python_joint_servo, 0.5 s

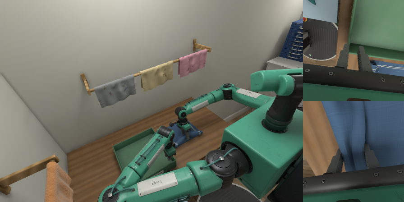R joints 78 8 -97 87 95 -83 -10, 485 75 805, -27 2 -96, 96 -2 -27, 43. L joints 89 78 -95 142 85 -86 -27, 357 313 914, 1 -1 -100, 100 -2 1, 19. Torso joints 591. Base. Camera -103 559 1730, 74 -32 -60, -48 -87 -13
right.servo_j([1.370, 0.141, -1.691, 1.524, 1.651, -1.447, -0.182])
right.gripper.move(0.043)
left.servo_j([1.562, 1.362, -1.663, 2.483, 1.476, -1.498, -0.468])
left.gripper.move(0.019)
torso.move(0.591)
base.move(0.000, 0.000, 0.000)

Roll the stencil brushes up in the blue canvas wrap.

right.servo_j([1.359, 0.119, -1.672, 1.415, 1.757, -1.503, -0.273])
right.gripper.move(0.051)
left.servo_j([1.559, 1.362, -1.665, 2.483, 1.472, -1.495, -0.468])
torso.move(0.592)
